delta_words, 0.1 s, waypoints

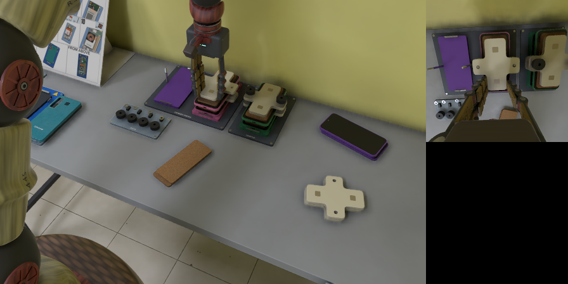R -23 665 808, 0 100 -1, 90 0 -44, 47. Base. Camera 744, -2 73 68, 100 2 0

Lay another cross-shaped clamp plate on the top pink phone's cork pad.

R down 5 tipaway 0 close 4 B501500500
